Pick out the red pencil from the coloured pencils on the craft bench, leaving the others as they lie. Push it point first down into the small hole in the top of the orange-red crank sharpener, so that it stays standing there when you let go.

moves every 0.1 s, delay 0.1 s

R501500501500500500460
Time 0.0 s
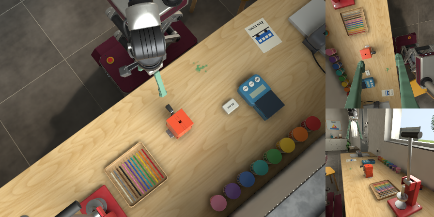C576 R493729326500600500438501579096e482641411

R499503497499495501460
R494508492499488502460
R489514487498480503464
R486519482498474505500
R485522480498471506500
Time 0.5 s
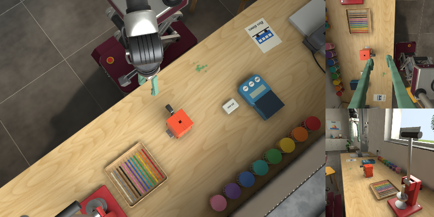C576 R488734320496600497419499559038e481644406

R484523479498470506500
R484523481498471506500
R484523482499471506500
R486523482500471507500
R486524482500471508500
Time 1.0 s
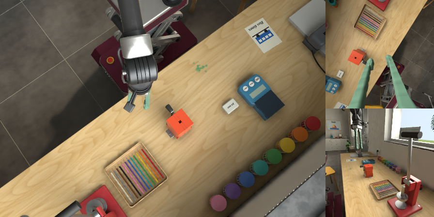C576 R479747308488599491401488506038e478650396

R487525482500470508500
R486526483500471508500
R487526483501471508500
R487526484502471509500
R487527484502472509500
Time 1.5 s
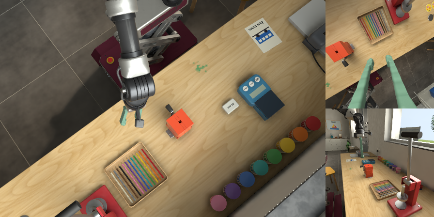C576 R471762298480597485416475452038e475658386

R488528485502471509500
R489528485503471510500
R489528486503472511500
R489529487504472511500
R489529488505473511500
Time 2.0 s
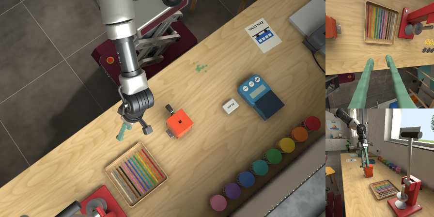C576 R464778290472594478459468415038e473667377

R490529488505473512500
R491529488505473512500
R492530489505473512500
R491531490506473512500
R492531491507473513500
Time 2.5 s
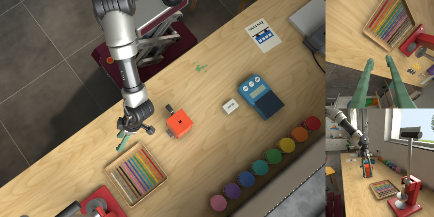C576 R458795283464589472515476404038e473680368

R493531491507474513500
R494529492507476513500
R495526494506479512500
R497521496505483509500
R498514497504488507500
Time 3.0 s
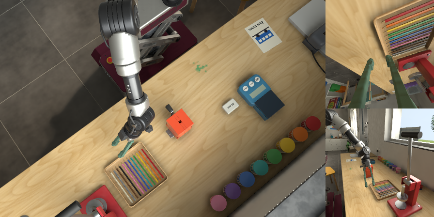C576 R454811278458585467556496417038e475692362

R499508499502493504500
hold
hold
R501498501500500500500
R501499501
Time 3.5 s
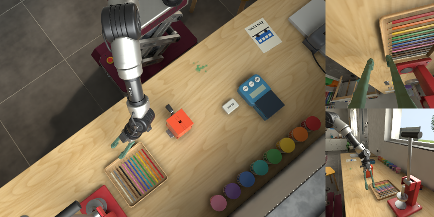C576 R454813277457584467562500421038e476694361

hold
hold
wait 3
R502499503
hold
hold
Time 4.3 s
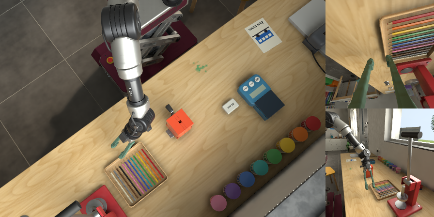C576 R454813278457584467561500421038e476694361

R502500501
R503507500
R504515499
R503516499
R502513500
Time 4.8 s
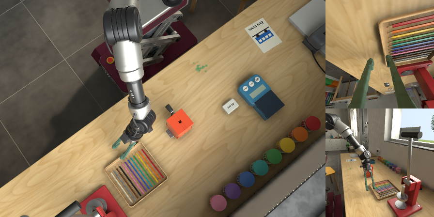C576 R455818277457584467561500421038e477698360

R501508502
R500506503
R496502507
R492500513
R490499516
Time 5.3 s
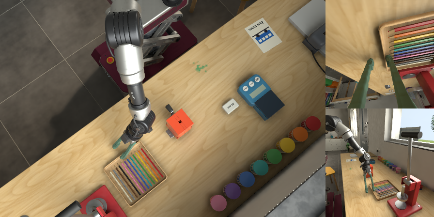C576 R453821279457584467561500421038e477699360

R491499515
R495498509
R499496503
R501490501
R504485503
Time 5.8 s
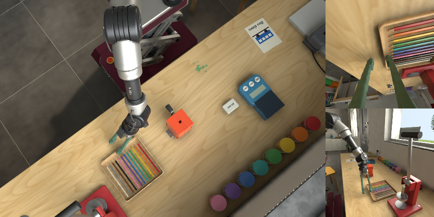C576 R450819283457584467561500421038e477695361

R516482513
R530483524
R538489529
R536496529500500501500
R522500519
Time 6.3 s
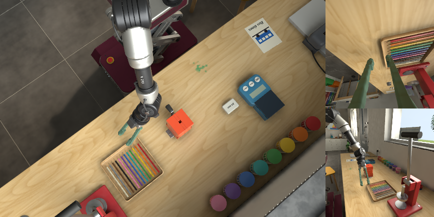C576 R465812294457584466562500421038e487684367

hold
hold
hold
hold
R500509501
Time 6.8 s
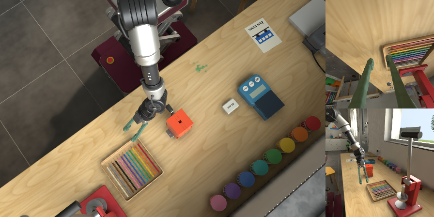C576 R466812296457584466562500421038e489684367

R498519500
R499520500
R501513500
R501509501
R501508502
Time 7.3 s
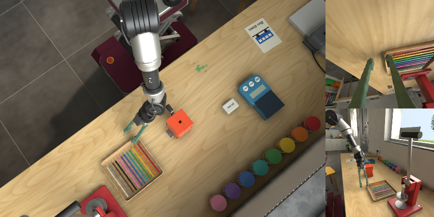C576 R466821295457584467561500421038e490691364

R501507502
R501504501
R501505501
hold
hold
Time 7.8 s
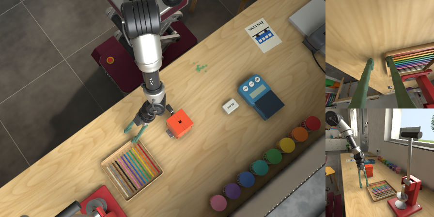C576 R466822295457584466561499421038e491692364

R502502500
R503499498
R504499497
R503499497
R503499498
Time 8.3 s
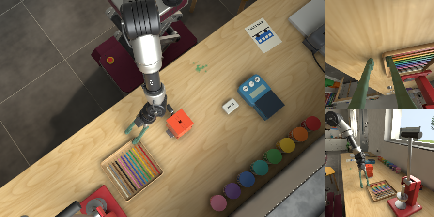C576 R467822294457584466561500421038e490692363

R503499498
R503500499
R502501500
R502499500
R502497499
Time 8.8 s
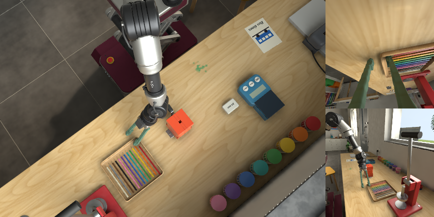C576 R468822292457584467561500421038e490693363

R502495498
R501493498
R499492497
R496492496
R495493494
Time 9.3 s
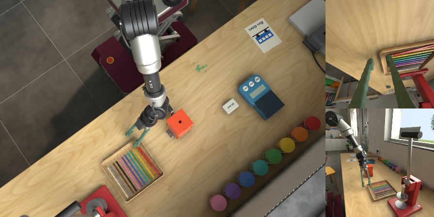C576 R467818290457584466562500421038e488692363

R494494493
R494496492
R494498492
R496502494
R498504497
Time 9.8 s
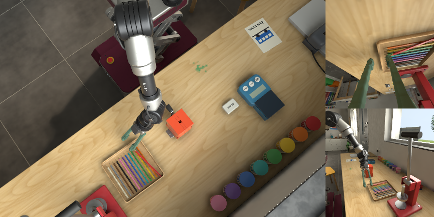C576 R464817285457584467561500421038e485693362

R500505499
R500505500
R500503503
R499499505
R499493505
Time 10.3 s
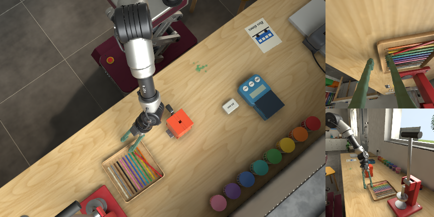C576 R463819286457584466562500421038e485694362

R499489504
R499492503
hold
hold
hold
R505499499500504497471
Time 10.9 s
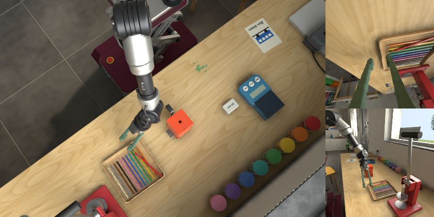C576 R462816286457584466562500421038e484691363

R508498495500508494500
R510498492500511492500
R512498491500514490500
R514497491500515489500
R514497490500514489500
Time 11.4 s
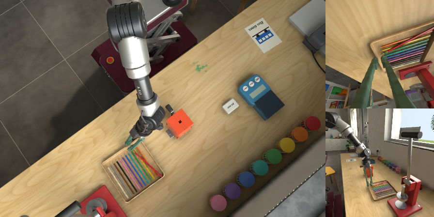C576 R467815282463589474545493411009e478696361

R513497490500514490500
R513498491500514490500
R513498491499514489500
R513498491499514489500
R514497490500514489500
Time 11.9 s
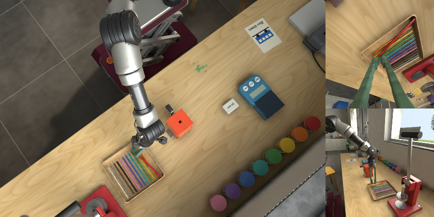C576 R474814276476595482517486402009e473703358

R513499491500514489500
R513499492499514490500
R513499492499514490500
R513499492500514489500
R512500493500514489500
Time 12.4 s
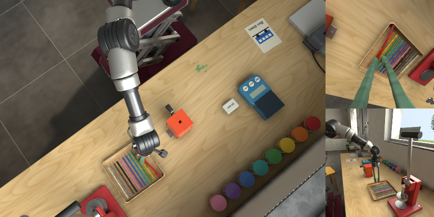C576 R481813270491599487487486402009e471711356

R511500494500514490500
R512500493499515490500
R512502494499515489500
R511502495500514489500
R511502495500514489500
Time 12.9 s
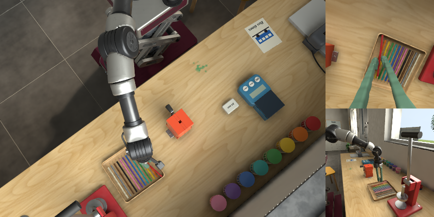C576 R487814265508599487457492410009e469720355

R510503495499514490500
R509502496499513490500
R508502498499512491500
R507502499499510493500
R506501500500507495500
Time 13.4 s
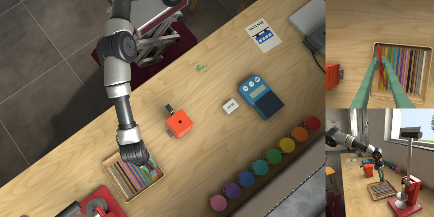C576 R491816261522596483436501423009e467724355

R504499501500504497500
hold
R501499505
hold
hold
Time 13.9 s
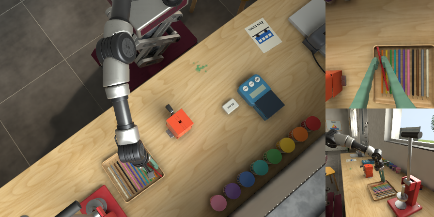C576 R492817260525595482432504427009e467726354

hold
R501503505500499500500
R501507505500498500500
R502509505
R502507505
R501505505
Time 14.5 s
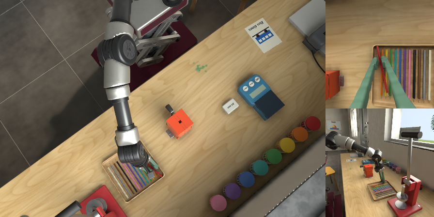C576 R492820259526595483434505425009e468730354

R501505505499500501500
R501503504497500502500
R500501503496500503500
R500502502495500505500
R501502502495500505500
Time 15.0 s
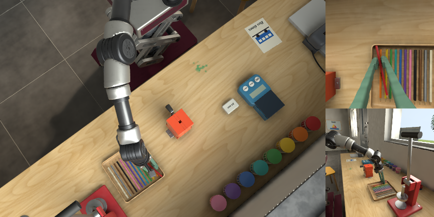C576 R492822259522595479434499425008e467724355

R501502503497500503500
hold
hold
R501502502500500500491
hold
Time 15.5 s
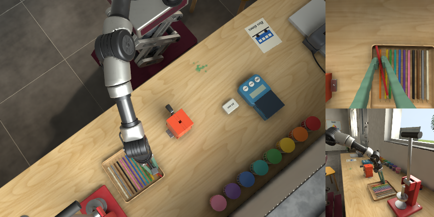C576 R492822259519595475434494426009e467722355

hold
hold
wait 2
R501499502
R501494502
R501482502498499498500
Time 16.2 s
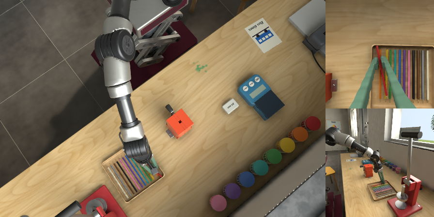C576 R492822259519595475434494425006e467721355

R502468503497498494500
R505457506496496489500
R509451510494495485500
R511452514494494484500
R512455516494493483500e448500516
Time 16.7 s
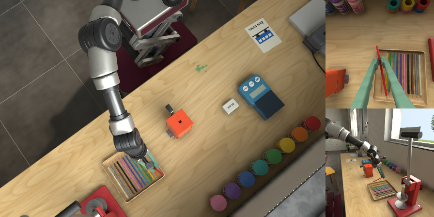C576 R494802262536588469437498422006e450704361

R513459517493493482500e447508516
R513460519493493482500e450513516
R514461520493493482500
R514463520494494482500
R514467520494493482500
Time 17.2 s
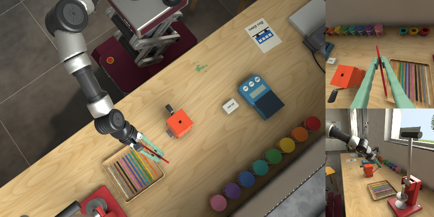C576 R501780272564568465447506415006e426703371

R514469520493493482500
R514473521493493482500
R514475522493494481500
R514478522493494481500
R514482522493493482500
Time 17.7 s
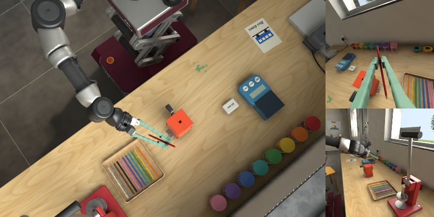C576 R508765283586539466460509409006e409720379

R514487522493493483500
R514490522493494483500
R514493523493494482500
R513496523493494482500
R514499523493494482500
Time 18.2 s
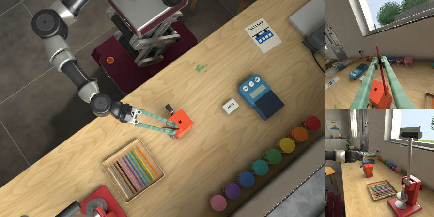C576 R514759295596506474474508404006e404750385

R514500523493493483500
R512501522493494484500e516547505
R510502518494495486500e515533502
R508504513495496489500e516526499
R506506508496497492500e515519497
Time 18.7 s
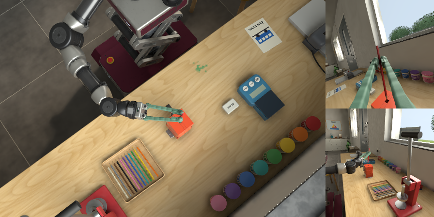C576 R520760305596475485485502401006e411772388

R503504504498498495500
hold
hold
hold
hold
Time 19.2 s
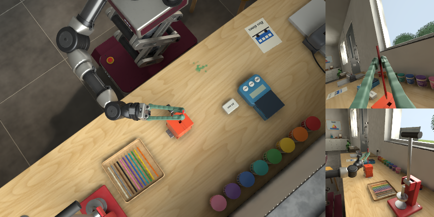C576 R521761306594469488488500401006e413775387

R499500500
R498500498e500494496
Re500494496
R500499500
hold
hold
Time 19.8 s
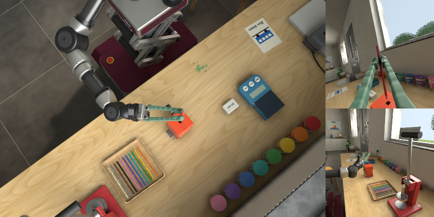C576 R519761306594469488488500401006e413773387

hold
R501502501
R501505500e502498497
R501506500e502496496
R501504501e502496496
R501504501e502497497
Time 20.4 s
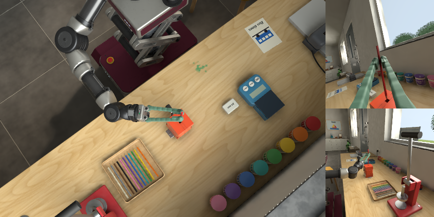C576 R519764305594469489488500401006e413772386

R501506501e502498497
R501504501e502500498
Re502501498
hold
hold
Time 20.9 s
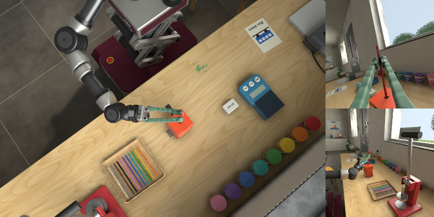C576 R519766305594469488488500401006e413771386

R501507501e504500497
R501514501e505499496
R502515501e505500496
R502513502e505500495
R501509501e504499496
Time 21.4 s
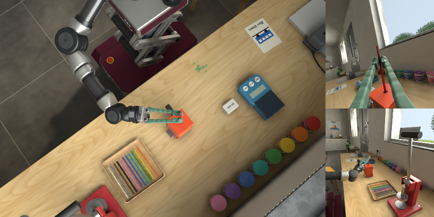C576 R519771305594469488488500401006e414771385

R501506501e504498496
R502505501e504498496
R502505501500500501500e503498496
Re503499496
hold
